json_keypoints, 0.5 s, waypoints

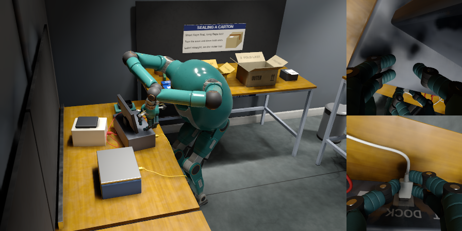R 421 78 50, 13 -2 -99, 7 100 -1, 9, tips 0 -12 144, 12 12 146, -12 15 147. L 517 151 121, 6 -34 -94, 28 -90 34, 23, tips 0 21 146, 12 -19 147, -12 -19 147. Base. Camera 1342 1477 1050, -54 -69 -48, -80 60 4
{"right": {"points": [405.7, 80.6, 169.2, 420.5, 63.7, 50.5, 422.4, 92.4, 50.1], "thumb": [0.0, -12.4, 143.5], "index": [11.5, 12.2, 145.7], "middle": [-11.5, 14.6, 146.6]}, "left": {"points": [510.1, 191.6, 233.4, 523.2, 132.0, 127.9, 511.1, 170.5, 113.4], "thumb": [0.0, 20.7, 145.8], "index": [11.5, -19.5, 146.6], "middle": [-11.5, -19.1, 146.8]}, "base": [0.0, 0.0, 0.000]}

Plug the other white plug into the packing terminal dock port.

{"right": {"points": [417.0, 77.8, 169.1, 432.4, 65.1, 50.4, 433.8, 85.1, 50.1], "thumb": [0.0, 14.9, 127.3], "index": [11.5, -10.5, 134.8], "middle": [-11.5, -11.6, 133.4]}, "left": {"points": [512.3, 182.6, 213.9, 525.4, 122.9, 108.3, 513.3, 161.5, 93.8], "index": [11.5, -19.6, 146.8], "middle": [-11.5, -19.2, 147.1]}}
